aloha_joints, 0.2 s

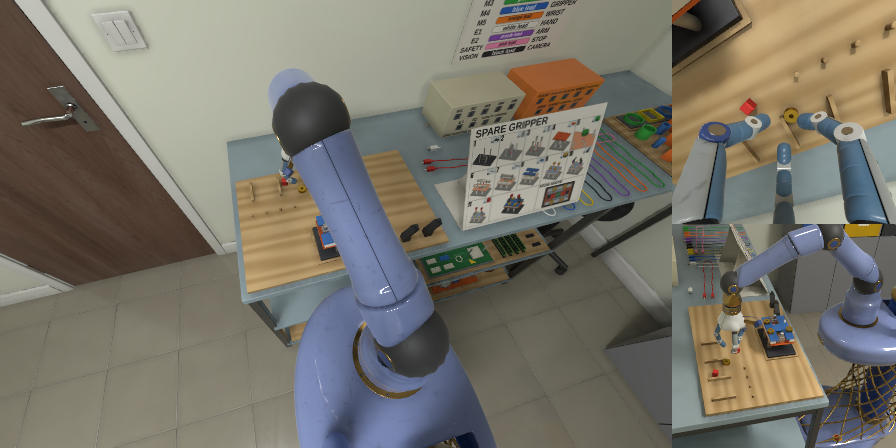R joints -22 42 -21 85 16 56 -36, 586 78 100, 0 -1 -100, 83 55 -1, 37, tips 0 -26 147, 23 13 147, -23 13 147. Torso joints 517. Base. Head -15 57. Camera 7 132 728, 52 -14 -84, -27 -96 0
[-0.389, 0.741, -0.363, 1.476, 0.284, 0.982, -0.631, 0.26, 0.000, -0.026, 0.147, 0.023, 0.013, 0.147, -0.023, 0.013, 0.147, 0.517, 0.000, 0.000, 0.000, -0.269, 0.999]

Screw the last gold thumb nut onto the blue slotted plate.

[-0.337, 0.797, -0.295, 1.422, 0.257, 0.961, -0.816, 0.26, 0.000, -0.026, 0.147, 0.023, 0.013, 0.147, -0.023, 0.013, 0.147, 0.517, 0.000, 0.000, 0.000, -0.269, 0.999]
